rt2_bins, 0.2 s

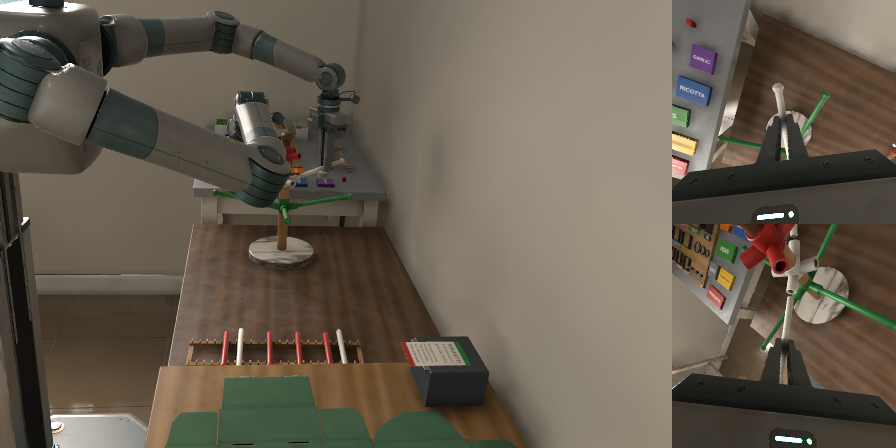R 418 321 257, -8 49 -87, 35 -80 -49, 11. L 658 463 258, 1 1 -100, 51 -86 0, 11. Base. Camera 439 -1296 803, 14 92 -38, 99 -12 8

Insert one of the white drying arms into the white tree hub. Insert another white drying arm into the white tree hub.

0 131 130 127 128 128 128 255 125 126 127 128 128 129 255 128 128 128
